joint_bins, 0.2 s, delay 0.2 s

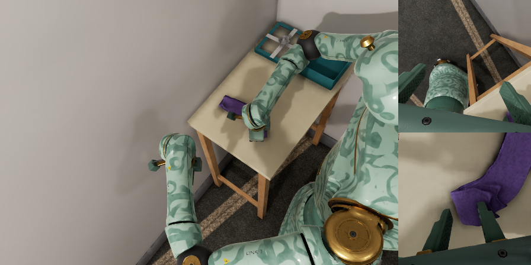R joints 65 20 -90 101 94 -119 99, 395 -81 43, 7 -19 -98, 38 -90 20, 38. L joints 87 41 -87 98 117 -107 115, 491 199 181, 0 0 -100, 41 -91 0, 110. Torso joints 359. Base. Camera 178 423 1161, 33 -33 -89, -87 -47 -15

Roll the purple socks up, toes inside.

128 128 128 127 127 129 127 88 128 128 128 128 128 128 128 255 128 128 128 128
